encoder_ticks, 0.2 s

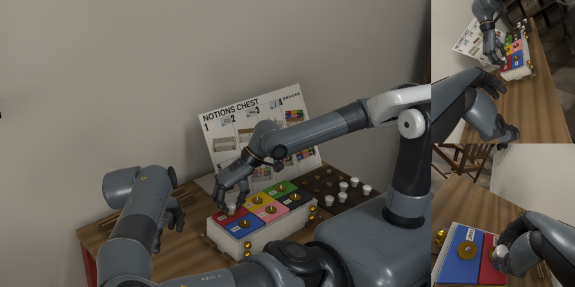R joints 93 57 -92 109 101 -37 -6, 552 4 117, 0 -1 -100, 30 95 -1, 21, tips 17 28 124, 25 65 125, 6 65 125, -13 42 58. L joints 90 116 -83 136 125 -50 -28, 438 260 209, 1 0 -100, -52 85 0, 66, tips 17 -6 124, 27 -88 125, 6 -88 125, -13 -40 67. Torso joints 591. Base. Camera -333 623 936, 73 -47 -50, -54 -84 0
3100,2697,1002,3292,3201,1632,1978,21,17,28,124,25,65,125,6,65,125,-13,42,58,3077,3370,1101,3596,3471,1474,1730,66,17,-6,124,27,-88,125,6,-88,125,-13,-40,67,591,0,0,2048

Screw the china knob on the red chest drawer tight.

3144,2714,915,3362,2946,1681,2368,6,18,36,122,25,61,124,6,60,123,-13,42,57,3077,3369,1101,3596,3470,1474,1732,66,17,-6,124,28,-88,125,6,-88,125,-13,-40,67,591,0,0,2048
